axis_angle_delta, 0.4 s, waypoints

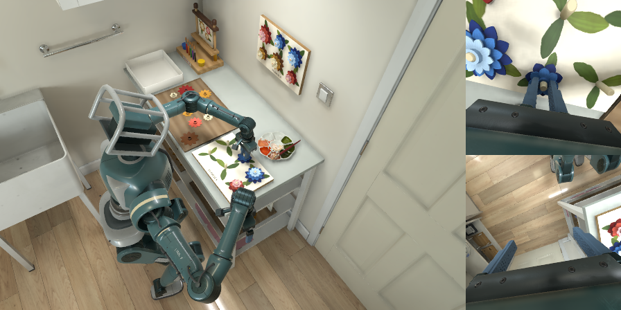R 331 -338 182, 0 1 -100, -1 100 1, 110. L 534 70 48, -1 0 -100, -24 97 0, 20. Base. Camera 56 -840 1335, 26 57 -78, 92 -39 2

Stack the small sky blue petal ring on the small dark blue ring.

left position: 0.0 0.0 0.0; gripper: 3.4
base: 0.0 0.0 0.0
